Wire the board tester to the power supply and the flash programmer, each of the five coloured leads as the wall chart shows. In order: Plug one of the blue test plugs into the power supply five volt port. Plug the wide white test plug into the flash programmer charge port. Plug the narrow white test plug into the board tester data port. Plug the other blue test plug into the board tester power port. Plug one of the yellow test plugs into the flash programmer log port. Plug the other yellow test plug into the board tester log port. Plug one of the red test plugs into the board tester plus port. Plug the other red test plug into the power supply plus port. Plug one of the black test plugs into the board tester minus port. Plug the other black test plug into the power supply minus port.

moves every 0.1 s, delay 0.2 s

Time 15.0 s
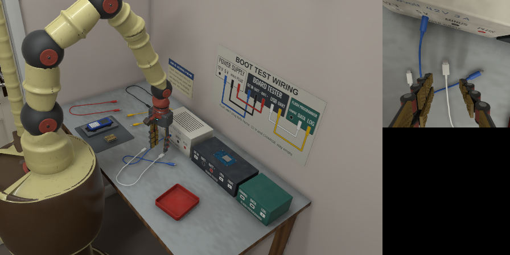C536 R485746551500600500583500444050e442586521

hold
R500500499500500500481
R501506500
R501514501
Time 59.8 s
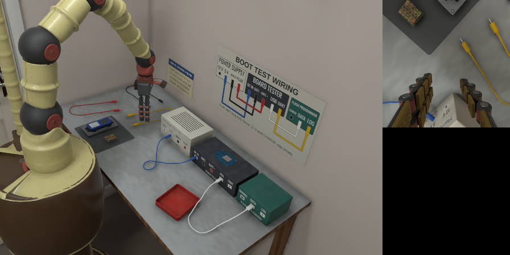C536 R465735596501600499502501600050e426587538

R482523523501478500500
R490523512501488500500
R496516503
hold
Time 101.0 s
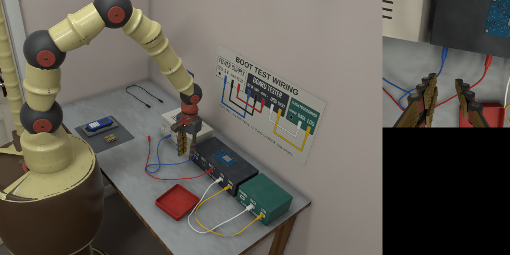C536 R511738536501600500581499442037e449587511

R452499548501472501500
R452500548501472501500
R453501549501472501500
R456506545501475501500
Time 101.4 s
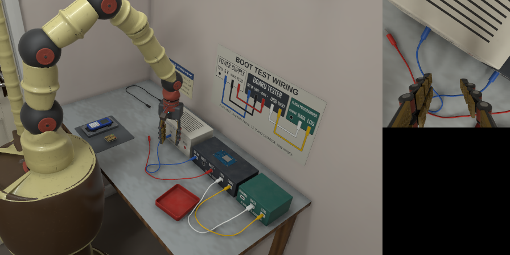C536 R493738556501600499597499476050e440585520

R460513540501480501500
R469517529501487501500
R479517519501493501500
R490512509
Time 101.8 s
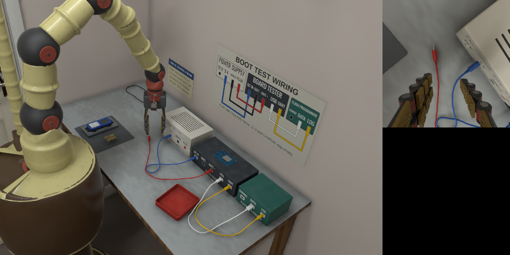C536 R476741575501600499599499510050e433586530

R496506503
hold
hold
hold
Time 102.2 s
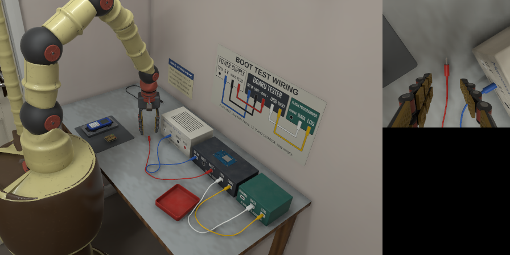C536 R471746580500600499599500516050e433589535

hold
hold
R500498498
hold
hold
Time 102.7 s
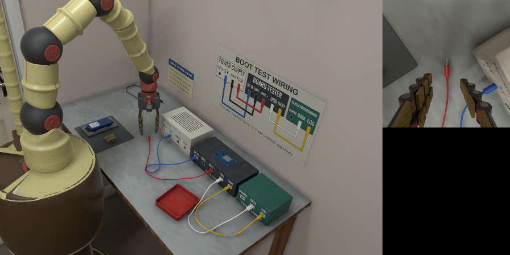C536 R471746580500600500599500516050e433589535

hold
R500506499500501500477
R501515498
R502525498
R502527499
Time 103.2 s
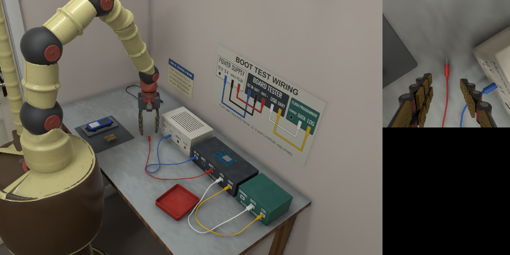C536 R471747580500600500599500516050e434590535

R501523499501501500500
R499515498
R499506499
hold
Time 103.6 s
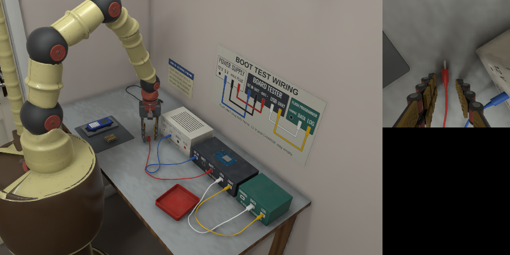C536 R472758580499600499599501515030e438597540

R500499499500500499490
R500499499500500500473
hold
hold
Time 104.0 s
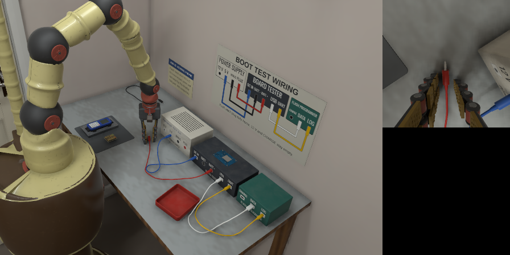C536 R472759580500600500599500514027e439598541

hold
hold
hold
hold
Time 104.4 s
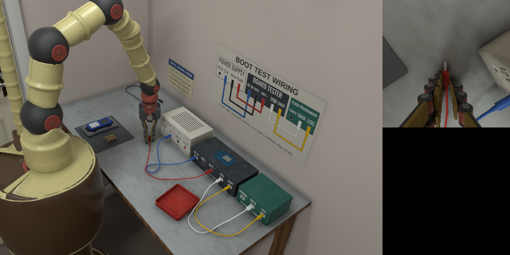C536 R472760580500600500599501514011e439598541

hold
hold
hold
hold
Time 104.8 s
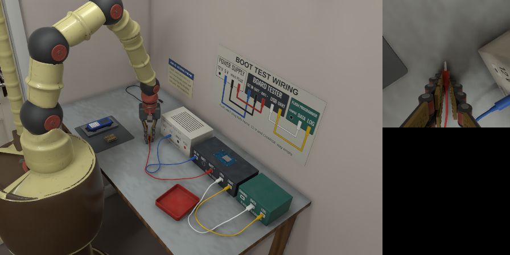C536 R472760580500600500599500514010e439598541

R500489498
R500477497500501500500
R501460493500507500500
R501448486500516500500
R505442475500527500500
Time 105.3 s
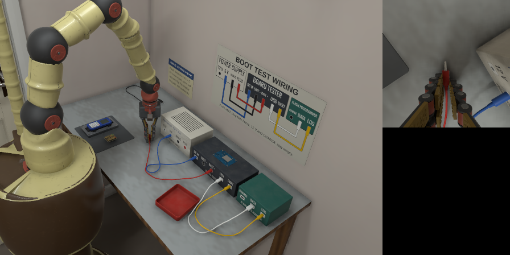C536 R472756580500600500599500514010e438595539

R509446463500536500500
R520468450499540501500
R531492445499541501500
R543514452499541501500
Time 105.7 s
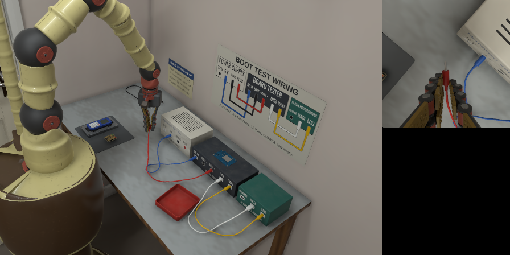C536 R473735571501600501598500481010e429582525

R550524466499538500500
R546533481499528500500
R536538492499517499500
R525532499499508498500
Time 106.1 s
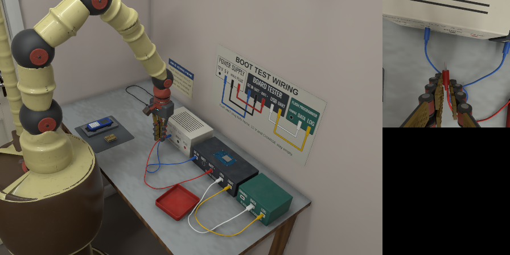C536 R489737553499600501574501433010e438583518

R517522502
R508510502
hold
R500499499
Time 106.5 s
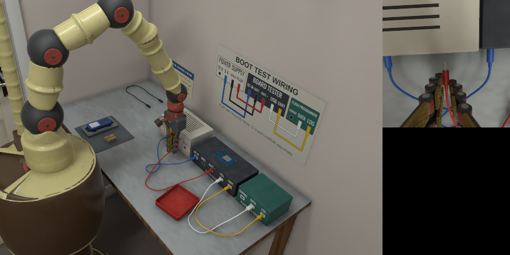C536 R500750552499600499562500422010e450593522

hold
hold
R504499501500499500500
R507498503
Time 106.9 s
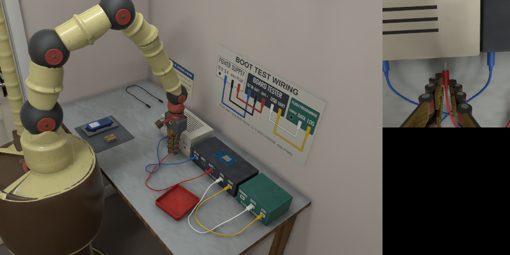C536 R501751552500600500562500422010e451594522

R508498504
R508498504
R507498505
R507498505
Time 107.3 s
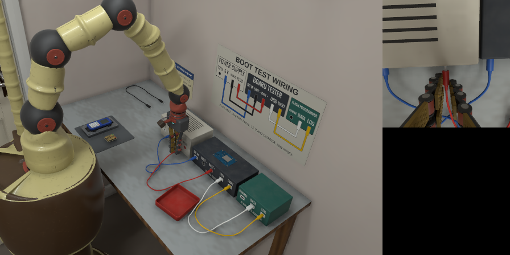C536 R503751553500600499563500422010e452595523

R508497506501500499500
R509496506
R510495506500500501500
R510493506
